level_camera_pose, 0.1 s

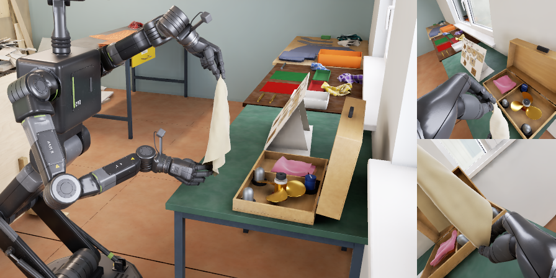R 16 672 1461, 84 26 47, 49 0 -87, 0, tips 15 35 125, 24 48 125, 7 49 126, -10 41 66, -21 39 59. L 39 345 1448, 35 91 -23, -55 0 -83, 0, tips 16 -43 125, 26 -51 126, 8 -49 126, -10 -43 56, -22 -42 51. Base. Camera 1556, 1 36 93, 100 -2 0
R504668615584526547549500413000t500500500i500500500m500500500r500500500l500500500 L510586612535591477445500417000t500500500i500500500m500500500r500500500l500500500 B500500500

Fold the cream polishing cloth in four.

Rt501508498i499496499m499496498 Lt501481492i494511495m497509494l501501501
